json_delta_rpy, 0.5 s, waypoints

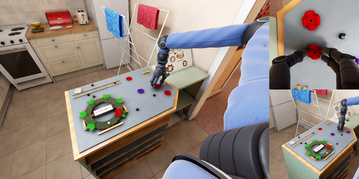R 695 -581 44, 0 0 -100, -10 99 0, 45, tips 0 -34 176, 15 34 178, -15 34 178. Base. Camera 129 -49 682, 65 -35 -68, -48 -88 0

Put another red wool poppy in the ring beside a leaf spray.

{"arm": {"position": {"x": 22.6, "y": 113.1, "z": 33.9}, "rotation": {"roll": 0.1, "pitch": -0.2, "yaw": -6.6}, "grip": 0.20, "thumb": {"thumb_x": 0.0, "thumb_y": 9.9, "thumb_z": -2.6}, "index": {"index_x": 0.0, "index_y": -8.1, "index_z": -1.8}, "middle": {"middle_x": 0.0, "middle_y": -8.6, "middle_z": -1.9}}}
